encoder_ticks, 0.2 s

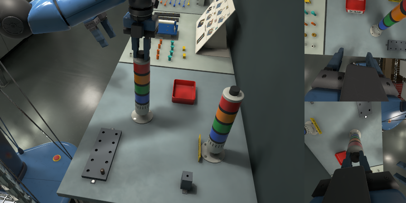R joints -26 50 58 0 -108 125, 634 53 1115, 0 0 -100, -99 16 0, 25. L joints 6 -4 128 8 -96 -13, 478 228 1063, 47 -8 -88, -17 -98 0, 68. Torso joints 815. Base. Camera 715 -572 1503, -5 72 -69, 100 9 2
1753,2618,2708,2046,818,3472,25,2117,1999,3504,2134,955,1894,68,815,0,0,2048

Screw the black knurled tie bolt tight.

1754,2613,2719,2050,815,3757,0,2117,1998,3505,2135,955,1894,68,815,0,0,2048
